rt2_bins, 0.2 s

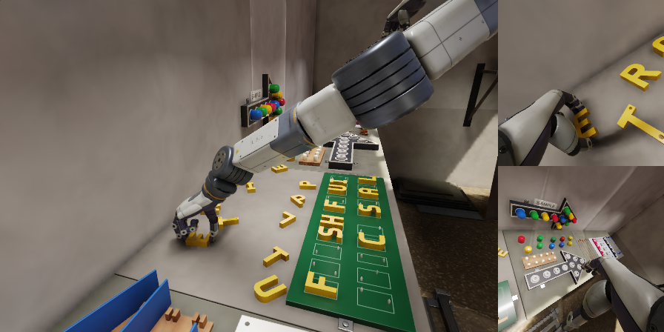R 516 58 461, 0 0 -100, 100 0 0, 96, tips 15 -12 123, 21 106 124, 4 106 125, -13 107 122, -28 104 102. L 260 769 16, 0 0 -100, -45 -89 0, 50, tips 15 -13 125, 24 -78 125, 7 -78 125, -10 -40 62, -21 -39 56. Base. Camera -345 784 413, 91 -22 -34, -25 -97 -3

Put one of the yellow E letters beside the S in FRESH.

0 128 128 128 128 128 128 0 128 128 128 128 128 128 128 128 128 128 128 128 128 128 128 127 124 142 128 128 128 160 128 128 128 128 128 128 128 128 128 128 128 127 128 128 127 128 128 128
